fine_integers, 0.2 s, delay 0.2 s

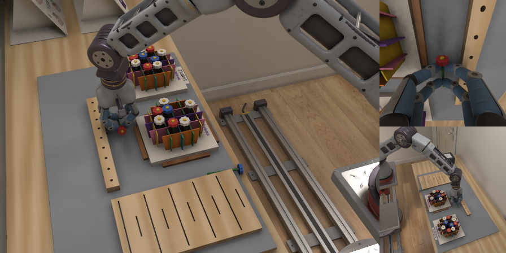R 789 -465 41, 1 -16 -99, 100 2 0, 2, tips 18 -9 146, 18 9 146, -18 6 146, -18 -7 146. Base. Camera 862 333 777, -23 -68 -70, -95 32 0
78859,-46509,4079,21114,21615,-1657,227,1849,-888,14627,1842,939,14588,-1842,556,14607,-1842,-720,14630,0,0,0

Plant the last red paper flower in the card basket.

77175,-48758,4240,27661,13527,-2060,0,1849,-627,14532,1842,556,14441,-1842,179,14446,-1842,-392,14459,1,-3,0
